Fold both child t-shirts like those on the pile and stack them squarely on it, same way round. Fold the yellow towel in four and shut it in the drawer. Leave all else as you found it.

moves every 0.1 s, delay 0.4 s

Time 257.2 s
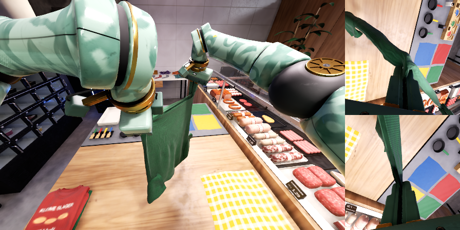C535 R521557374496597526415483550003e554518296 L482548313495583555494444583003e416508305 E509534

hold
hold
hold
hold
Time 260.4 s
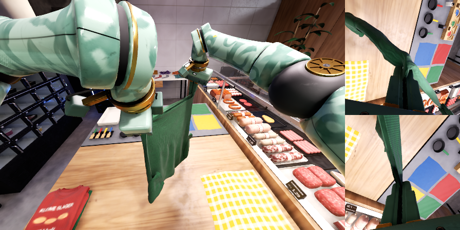C535 R521557374496597526415483550003e554518296 L482548313495583555494445583003e416508305 E509534

hold
hold
hold
hold
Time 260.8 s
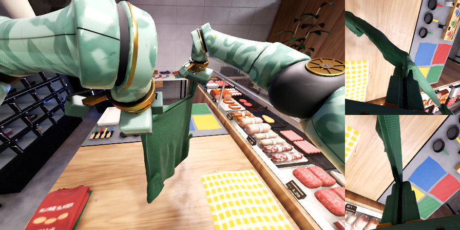C535 R521557374496597526415483550003e554518296 L482548313495583555494445583003e416508305 E509534

hold
hold
hold
hold
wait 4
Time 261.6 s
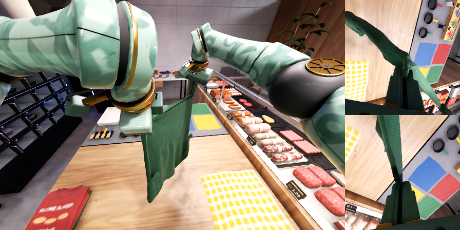C535 R521557374496597526415483550003e554518296 L482548313495583555494445583003e416508305 E509534

R503500501501498500500 L505500498499500501500
R505500503502496499500 L510502497498500501500
R507500504503495498500 L517503496496500502500
R508500504504494498500 L522504496495500502500
R508500504504493498500 L523505495495500502500
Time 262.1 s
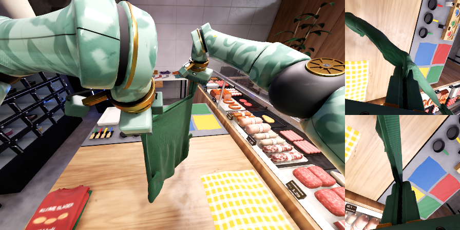C535 R521557374496596526415483549003e554518296 L483548313495583555494445583003e416508305 E509534

R508501504504493497500 L523506495494500502500
R507502504503493497500 L523505495494501501500
R507501504503493498500 L524505495494501500500
R506501503503493498500 L524506496494501500500
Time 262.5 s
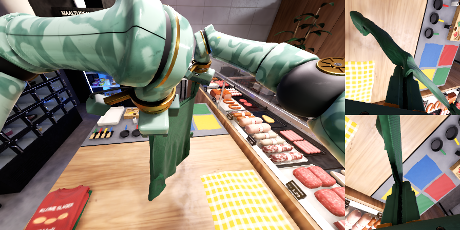C535 R524557376496595530410483541003e558518296 L490550311493586550496450586003e424507307 E509534

R506502503504493498500 L524506496494501500500
R506502503504493498500 L524506495494500499500
R505502503504493499500 L524506495495500498500
R503503502504492499500 L523507496495500498500
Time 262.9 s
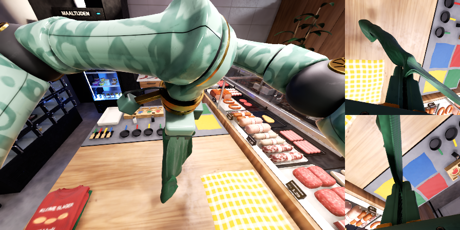C535 R527558378496594534406485531003e562518296 L501552310491590542498458591003e435507309 E509534

R502504502504492498500 L523508496494499497500
R500505501504491498500 L523509496493498496500
R498505501504490499500 L523510496493497496500
R496506501505490500500 L522511496494496495500e515518504
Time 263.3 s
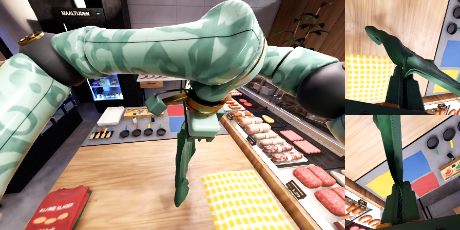C535 R530559379494592539403486519003e567519296 L511555308492594534499465594003e445510310 E509534

R494507500505490500500 L520511496495496494500e511521505
R492509499505490500500 L519512497495495494500
R492510498505490500500 L518514498495495493500
R492513498504492500500 L513517498495496493500
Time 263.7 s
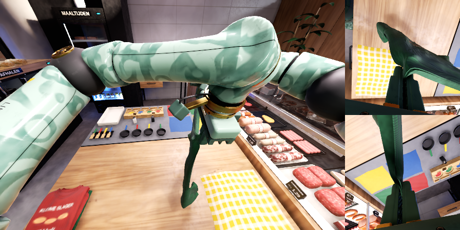C535 R529562380490590543401487504003e573520295 L521560307496597524494475597003e453516311 E509534

R491517499503494500500 L506519498496498493500
R488518499503496501500 L496519498497500494500
R484517498502497501500 L488517498497501495500
R482515497502498501500 L483515497498501497500
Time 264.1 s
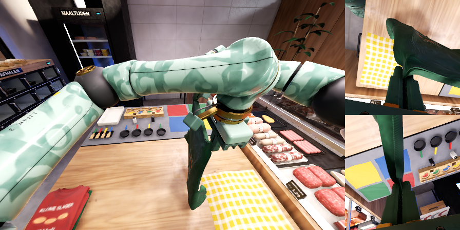C535 R526566380484586548401488488003e578523295 L530566306504599517485484598003e458524313 E509534

R481515497 L482515497499501498500
R481515497501499502500 L482515497499500498500
R482514498 L482515497498500497500
R483515498501499501500 L483515497499501497500
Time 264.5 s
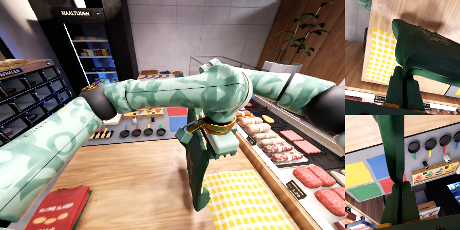C535 R521574379480584550402487482003e579528296 L527574305512599512484490598003e453535316 E509534

R483516498501499501500 L483516497499501497500
R483516498500499502500 L483516497499501497500
R483515498500499502500 L484516497499501498500
R484516498 L484516497500501498500
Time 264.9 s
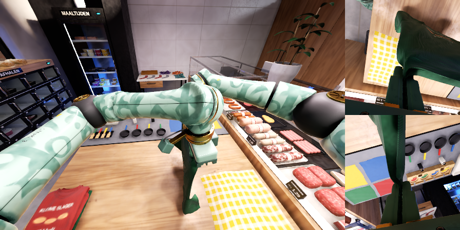C535 R512581378478583551403485481003e575532298 L519581305517598510484492598003e443543318 E509534

R484516498501499501500 L484515497500500497500
R484516498501499501500 L483516497499500497500e478525492
R483516498500499502500 L483516498499501497500e478526490
R484516498500499502500 L483516498500501497500e477521489
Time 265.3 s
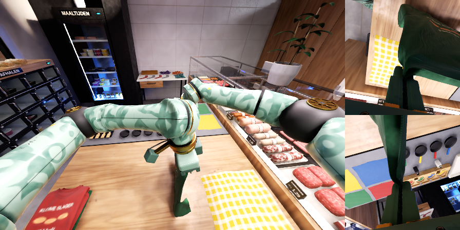C535 R505588378475583550404483480003e571537299 L512588304521597509486494599003e434552317 E509534

R484516498 L484516497500500497500
R484515498501499501500 L484516497500500497500
R483516498 L484516497500500497500
R483516498500499502500 L483516497500500497500
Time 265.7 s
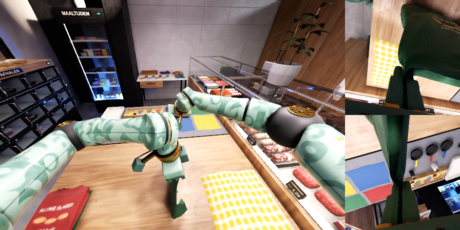C535 R498596377473582550404481478003e566542300 L505596303526596509486495599003e424563314 E509534

R484515498500499502500 L484515497500500497500
R487512498 L488512498
R492508498 L491509499500500499500
R497504499 L496504499
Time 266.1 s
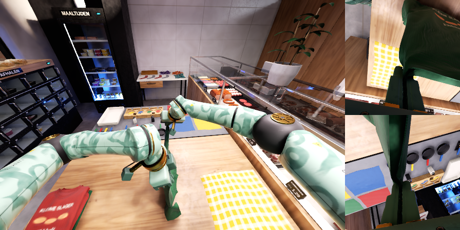C535 R490604376471581550405480477003e560547300 L497603302531595509486495599003e413571308 E509534

hold
hold
hold
hold
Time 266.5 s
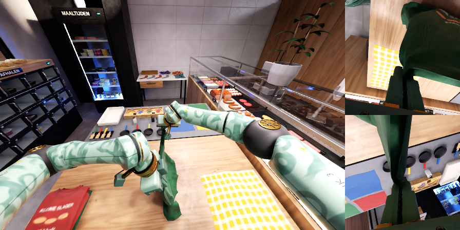C535 R485608376469581550405479476003e555551300 L492609302533594509486495599003e405576301 E509534

hold
hold
hold
hold
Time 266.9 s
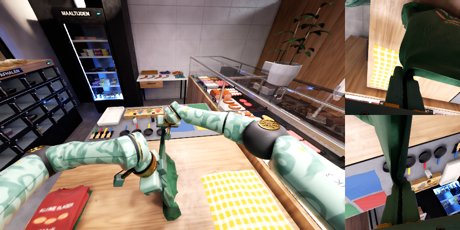C535 R485609376469581550405479476003e554551299 L492609302533594509486495599003e404576301 E509534

hold
hold
hold
hold
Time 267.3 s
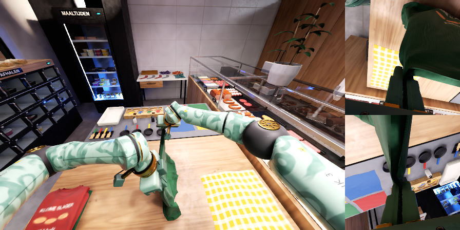C535 R485609376469581550405479476003e554551299 L492608302533594509486495599003e404576301 E509534

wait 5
R502500500 L502500499
R504500500 L503500499499501500500 B500502502
R506499500 L505499500 B499504503
R507499500 L506499500500501499500 B499504503
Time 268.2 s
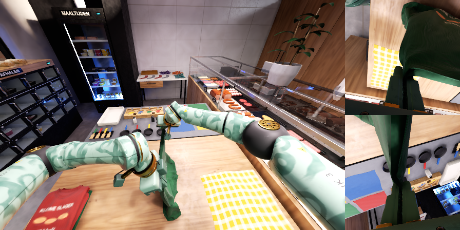C535 R485609376469581550405479476003e554551299 L492608302533594509486495599003e404576301 E509534

R510499500500501500500 L507500500 B499505504
R513500500 L510500500500501500500 B499506506
R515500501500501500500e513503500 L511499500 B498507507
R516499501500502500500 L512499500500501500500 B498509507
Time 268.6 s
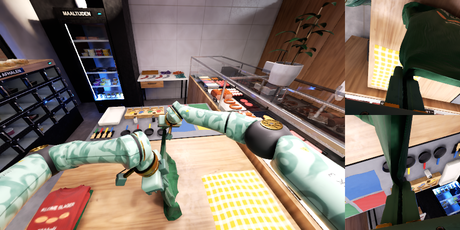C535 R487609376469581550405479476003e556551299 L494608302533594508487496599003e406576302 E509534

R518499500 L513500499500502500500 B498510508
R519499500500502500500 L515500499500502500500 B498510509
R522500500500502500500 L517499500500502500500 B498511510
R524500500500502500500 L519499500500502500500e518505504 B498512510
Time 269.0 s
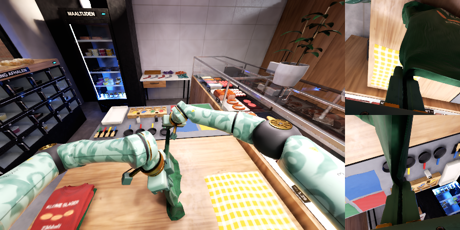C535 R493608376470581551405479478003e561551299 L498608302534594508489496599003e410577304 E509534

R525500500500502500500 L519500500500502499500 B497513511
R526500500500502500500 L519500499500502499500 B497513512
R527499499500502500500 L520499498500503500500 B497514512
R529499499500503500500 L522499499500503500500 B497515512
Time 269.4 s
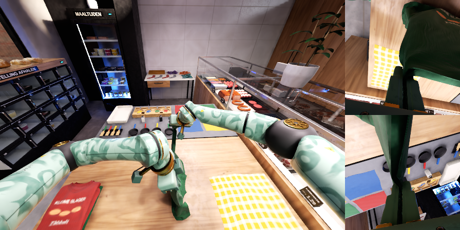C535 R502608376472581552404479481003e570550299 L505608303533594507492496600003e418577307 E509534

R530499499500503500500 L523500499500502500500 B497515513
R529499499500503500500 L523500498500502500500 B496515514
R531499498500503500500 L524499498500503499500 B496516514
R531499497500503500500 L523499497500503499500 B497516513
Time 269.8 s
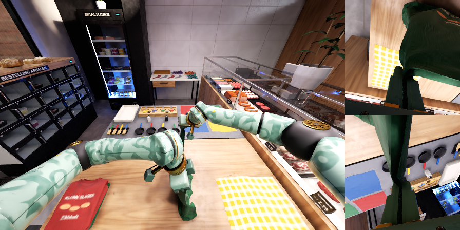C535 R515608376474581553404478484003e579550297 L515608302534594505496496600003e427579308 E509534

R531500497500502500500 L523499497500503500500 B497516514
R532501498500502500500 L524499498500503500500 B496516514
R532500497500503500500 L524499498501503499500e524503497 B496516514
R530499495500503500500 L524499496501502499500e523504496 B497516514
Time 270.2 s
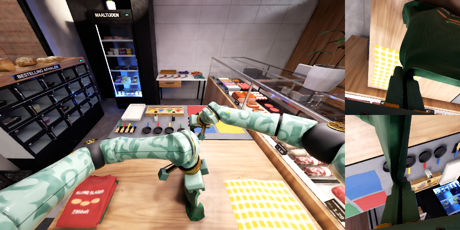C535 R528608376476581554403478489003e589549294 L525608302534594503500496600003e438579310 E509534

R530499496500503500500 L523500496500502500500 B497516514
R530500496500503500500 L523500497500503500500 B496516514
R530500496500503500500 L523499497500503499500 B496516514
R529499495 L522499495500503499500 B497515513
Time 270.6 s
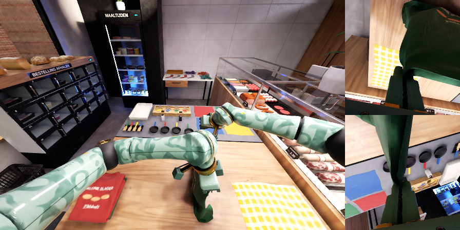C535 R542608375478581555403478493003e599548289 L536608301534594502505496600003e448578309 E509534

R528499495500502500500 L521499495 B497514512
R527500495500503500500 L521499496500502500500 B497514512
R526500495500503500500 L520500496500503500500 B497514512
R524499495 L518500496 B497513511
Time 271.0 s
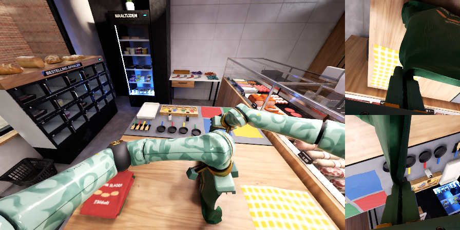C535 R556608373480581556402478497003e607548284 L546608300534594501509496600003e458578308 E509534

R523499495501502500500 L517499496500502499500 B498512510
R522499495501502500500 L516499496 B498511510
R520500496500502500500 L516499496500502500500 B498511509
R517500496 L514499496 B498510508
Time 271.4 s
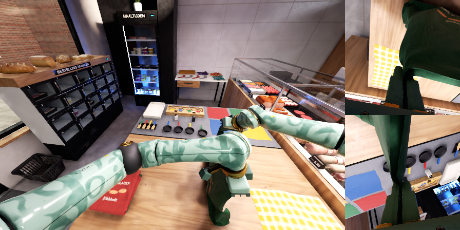C535 R568608371483581556402478501003e613548279 L555608298534594499513496599003e467577305 E509534

R515499496500501500500 L511499497501501500500 B498508508
R514499496500501500500 L510500497501501500500e510502493 B498507507
R513500496500502500500 L510500497500501500500 B499507506
R511500497 L508499498500501500500 B499506504
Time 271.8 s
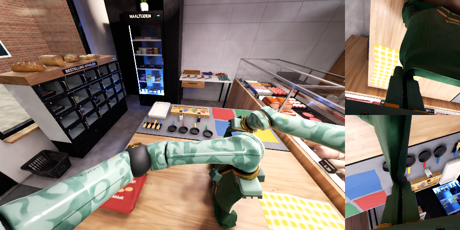C535 R577608369484581557402478504003e617548274 L563608296534594498516497599003e474576303 E509534

R507500498 L505499499 B499504504
R505499498 L504500498 B499503503
R504499499 L503500498 B499502502
L502499499500501500500
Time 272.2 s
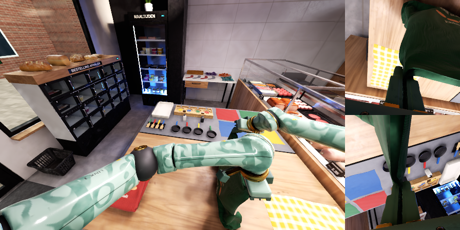C535 R583608368485581557403478506003e620547272 L567608295534594498517496598003e478575300 E509534

hold
hold
hold
R500499499 L499500499
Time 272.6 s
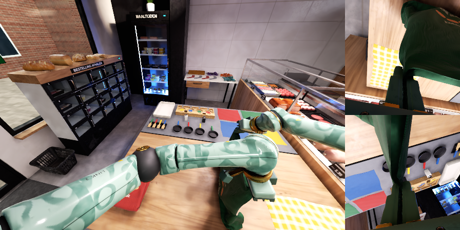C535 R585608367485581557403478506003e621547271 L569608295534594498518496598003e480575299 E509534

hold
hold
hold
hold
hold
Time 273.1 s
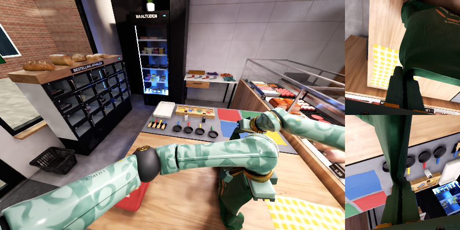C535 R585608367485581557403478506003e621547270 L569608295534594498518496598003e480575299 E509534

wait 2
Re501502500 L500499500e501502502
Le501503502
R500499499e502505499 Le501503503
R500497500e502506499 L499498499e501503503
Re502507499 L499499499e502505503
Re502507499 Le502505504
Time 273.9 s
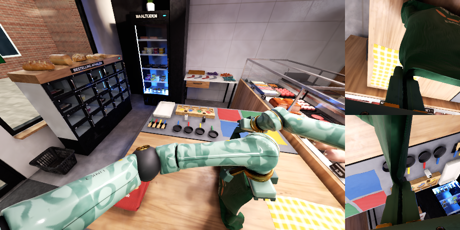C535 R586607367486581557403478506003e621546270 L569607295534594498518496598003e480574299 E509534

Re502508499 L500499500e503506504
Re502509499 Le503506504
Re502509499 Le503506505
R499498499e502510499 Le503506505
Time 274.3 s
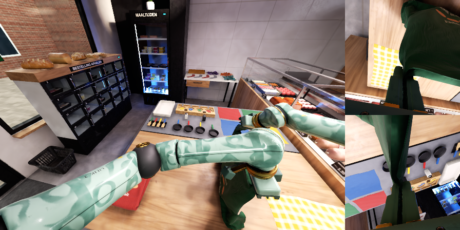C535 R586602366486581557403478506003e621544269 L569602294534594498518496598003e481571300 E509534

Re502511499 Le503506505
Re502511500 Le503506505
Re502511500 Le504506505
Re502511500 L500499500e504506505
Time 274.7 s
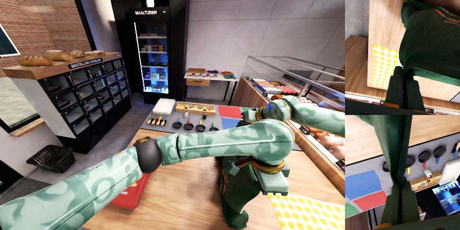C535 R585595365486581557403478506003e622540268 L569594293534594498518496598003e481566301 E509534

Re502512500 Le504506505
Re502513501 Le504506505
Re501513501 Le504506505
Re501513501 Le504506504
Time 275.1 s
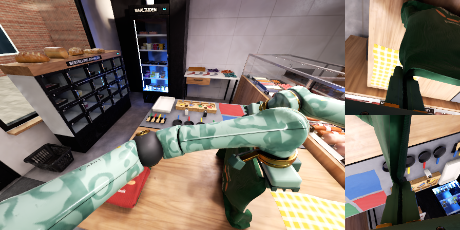C535 R585586364486581557403478506003e623537266 L569586292534594498518495598003e483560302 E509534

Re501512501 Le503505504
Re501511501 Le503504504
Re501512501 L499499500e503505504
Re501512502 Le503504504
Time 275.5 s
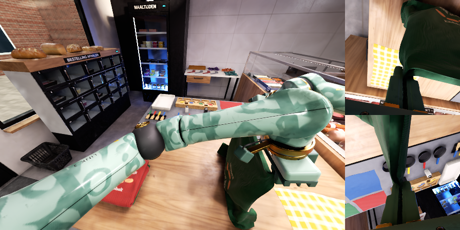C535 R585576362486581557403478506003e623533264 L568576289534594498518495598003e484553302 E509534

Re501512502 Le504505503
Re501511502 Le504505503
Re501512502 Le503504503
Re500511502 Le502501503
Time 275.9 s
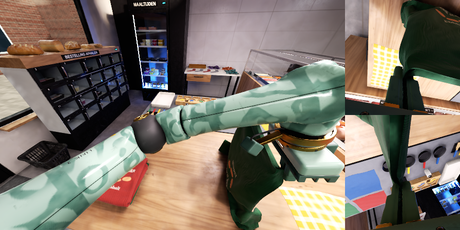C535 R585567359486581557403478506003e623529263 L568567287534594498518495598003e485547301 E509534

R500500500e500510502 L500500500e502500503
Re500510502 Le501501503
R499500499e500508502 Le501500502
Re500506502 Le501500501
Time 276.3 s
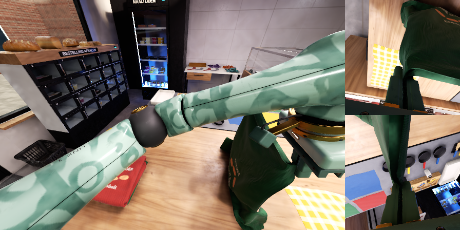C535 R584559357486581557403478506003e623526261 L567559284534594498518495598003e486541300 E509534

R499500499e500505501 Le500500501
Re500504501
L500501500
hold
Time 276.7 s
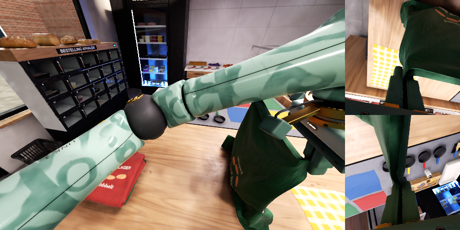C535 R584552354486581557403478506003e623523259 L567552282534594498518495598003e486534299 E509534

hold
hold
hold
hold
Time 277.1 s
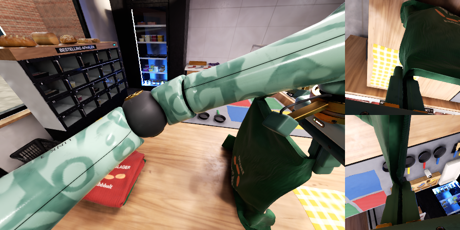C535 R584550354486581557403478506003e623523259 L567550281534594498518495598003e486532298 E509534

E499501
E489516
E471540
E455562
E452565
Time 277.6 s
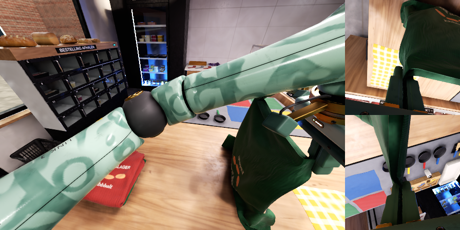C535 R584550354486581557403478506003e623523259 L567550281534594498518495598003e486532298 E509534

E465547
hold
hold
hold
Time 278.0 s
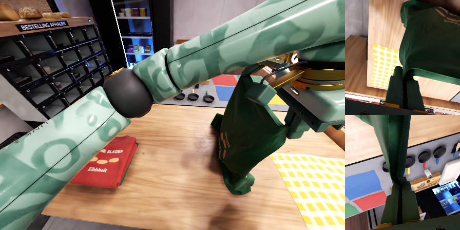C545 R567547365478581555403478494003e618519276 L560547291534594502506495600003e477529298 E501545

hold
hold
hold
R494503500 L494503499500500501500e492498503
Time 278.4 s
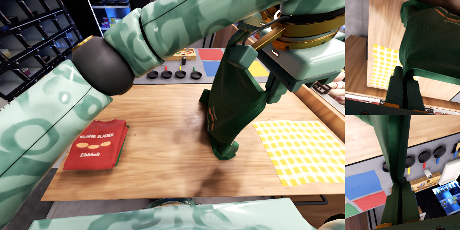C552 R554545372474581553404478485003e613517288 L554545298534594505497495600003e471526297 E496552

R488508499 L488508498e484494506
R481512499 L481512498500500502500e482498507
R476515499 L477515497501500503500
R475518499500500501500 L475518497501500504500
R475518500 L475518498500500504500
R475517500 L475518498500500504500
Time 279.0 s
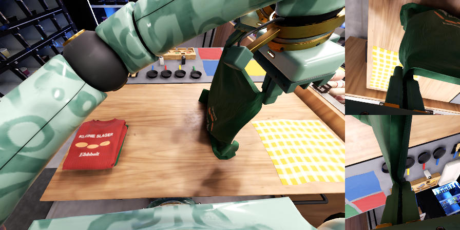C552 R552546372474581553404478485003e612517289 L552546298533594506496495600003e467525298 E496552

R475518499 L475518498501500504500
R475518499 L475519498501499504500
R476518500500500501500 L476519498501499503500
R476519500 L476519498501500503500
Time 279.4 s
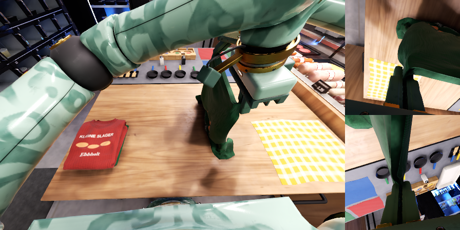C552 R541554372473581553404478485003e608520294 L541554297529595507496493600003e458528302 E496552

R476519500500499501500 L476518498501500504500
R476519500 L475519497501500504500
R476518500500499501500 L476519497501500503500
R476519500 L476519498501500503500
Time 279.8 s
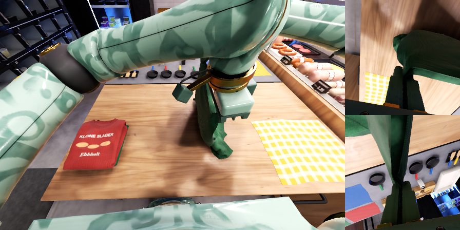C552 R530562372473581552404477485003e602522299 L530562297524597510496491600003e449532304 E496552

R476519500501499501500 L476519498501500503500
R477519500501499502500 L477519498500499503500
R477520500 L477520498500499503500
R477520500 L477520498501500503500e481516498
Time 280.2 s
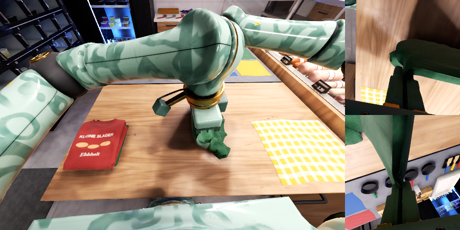C552 R519571372471581552404476484003e596526304 L519571296520597512496489599003e440536305 E496552

R477520500500499501500 L476520498501500503500
R477520500 L476520498500499503500
R477520500 L477520498500499503500
R477520499501499502500 L478520498
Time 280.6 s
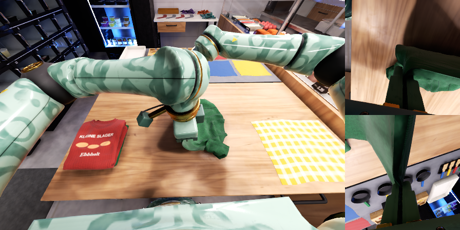C552 R509580372469580552405474483003e588531308 L509580296515598513496488599003e431541304 E496552

R477520499 L477520498501500502500
R478521500500499502500 L477521497501499503500
R478520500 L478521497
R478520500501499502500 L479520498500499502500
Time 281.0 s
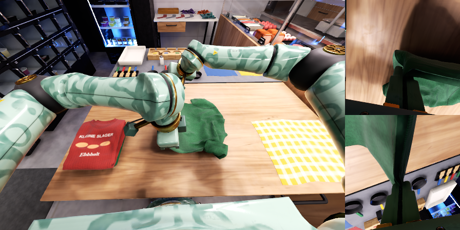C552 R498589372468580551405474483003e580536311 L499589295511598514496486599003e422548302 E496552

R478521500501499502500 L478521498500499503500e481518487
R479521500500499502500 L478521498501499503500
R479521499500499502500 L478521498501498502500
R479522499501499502500 L478522498
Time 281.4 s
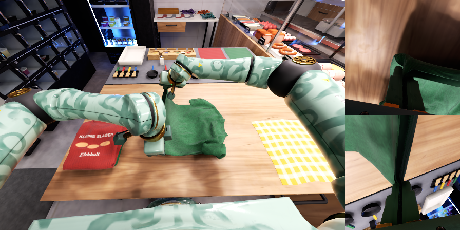C552 R488598372465579550406471481003e571542312 L489598295509598515495485599003e413555298 E496552

R479521500501499502500 L479522498500499502500
R479521500500499502500 L479522498500499502500
R479522500500498502500 L479522498500498502500
R479522500501498502500 L479522498
